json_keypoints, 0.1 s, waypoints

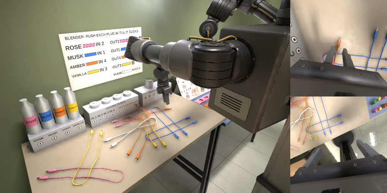R 315 36 313, 0 0 -100, 0 -100 0, 110. L 557 69 68, -2 -19 -98, -99 11 0, 26. Camera -246 603 590, 81 -38 -45, -44 -90 -2
{"right": {"points": [314.5, 35.8, 432.7, 314.6, 100.8, 312.7, 314.5, -29.2, 312.7]}, "left": {"points": [560.5, 91.0, 185.5, 534.9, 71.1, 67.7, 580.1, 66.2, 67.5]}}

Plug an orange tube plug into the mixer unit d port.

{"right": {"points": [315.0, 35.7, 432.4, 315.1, 100.7, 312.4, 314.9, -29.3, 312.4]}, "left": {"points": [559.7, 84.9, 150.4, 534.1, 65.0, 32.6, 579.3, 60.1, 32.4]}}
